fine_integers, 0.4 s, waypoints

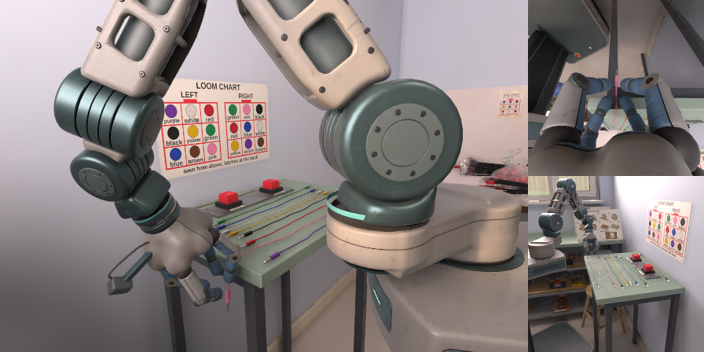R 428 26 842, -25 -44 -86, 32 -88 36, 28, tips 0 -23 157, 23 0 158, 0 23 158, -23 0 157. Base. Camera 239 434 1120, 22 -95 -22, -98 -22 -4
42831,2559,84205,26561,3735,-4410,2796,0,-2348,15716,2314,0,15761,0,2348,15766,-2329,0,15723,0,0,0

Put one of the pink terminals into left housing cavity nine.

41855,509,81051,26815,3742,-4228,1919,0,-1949,15716,1816,0,15762,0,1849,15766,-1929,0,15724,1,0,-1
